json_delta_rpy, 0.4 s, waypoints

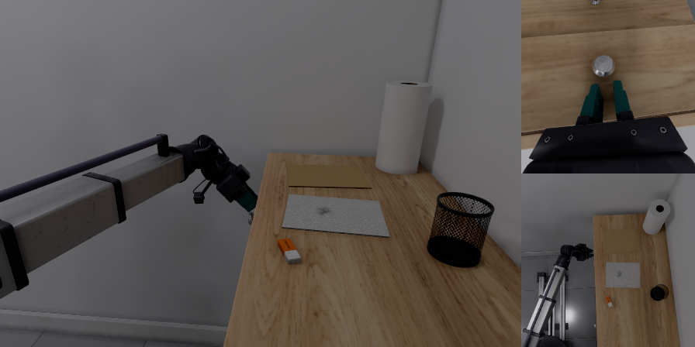R 792 268 98, 56 -34 -76, 52 86 0, 20. Base. Camera 324 -421 511, 54 75 -37, 81 -58 1

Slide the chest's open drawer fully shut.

{"arm": {"position": {"x": 13.5, "y": -12.1, "z": 0.0}, "rotation": {"roll": -0.1, "pitch": -0.1, "yaw": 0.0}, "grip": 0.22}}
